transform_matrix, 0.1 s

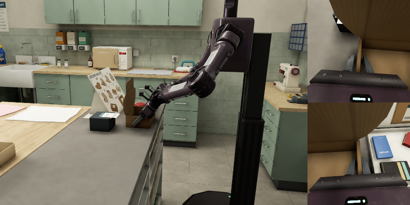R 536 -58 26, 66 -5 -75, 0 -100 6, 16. L 534 151 31, 67 3 -74, 1 -100 -4, 26. Base. Camera 254 1525 517, 13 -96 -26, -99 -13 2
right matrix: 0.748 -0.001 0.664 0.536 0.039 -0.998 -0.045 -0.058 0.663 0.060 -0.746 0.026; gripper: 0.016
left matrix: 0.745 0.006 0.667 0.534 -0.022 -0.999 0.033 0.151 0.666 -0.040 -0.745 0.031; gripper: 0.026
base: 0.000 0.000 0.000

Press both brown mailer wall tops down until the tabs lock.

right matrix: 0.743 -0.001 0.670 0.537 0.059 -0.996 -0.067 -0.061 0.667 0.089 -0.740 0.021
left matrix: 0.746 0.006 0.666 0.535 -0.022 -0.999 0.033 0.151 0.666 -0.040 -0.745 0.031
